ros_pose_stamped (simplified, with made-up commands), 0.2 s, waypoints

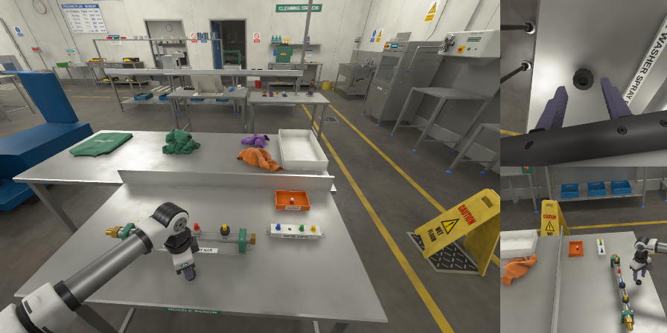R 556 219 50, 0 0 -100, 86 50 0, 48. Base. Camera 259 6 633, 83 5 -55, 6 -100 0
pose: {position: {x: 0.5558, y: 0.2194, z: 0.0504}, orientation: {x: -0.498, y: -0.867, z: 0.001, w: 0.001}}
gripper: {position: 0.0476}
base: {forward: 0.0000, left: 0.0000, turn_left: 0.000}

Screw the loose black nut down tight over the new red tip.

pose: {position: {x: 0.5557, y: 0.2193, z: 0.0368}, orientation: {x: -0.497, y: -0.868, z: 0.001, w: 0.001}}
base: {forward: 0.0001, left: 0.0000, turn_left: 0.000}
